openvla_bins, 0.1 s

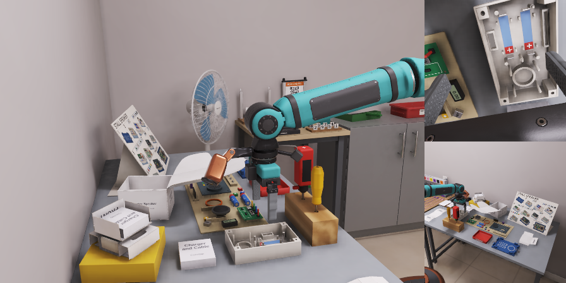R 134 165 953, 4 96 27, 20 25 -95, 110. Camera 515, -4 -97 -26

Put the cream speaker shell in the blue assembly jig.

127 138 127 128 128 128 255
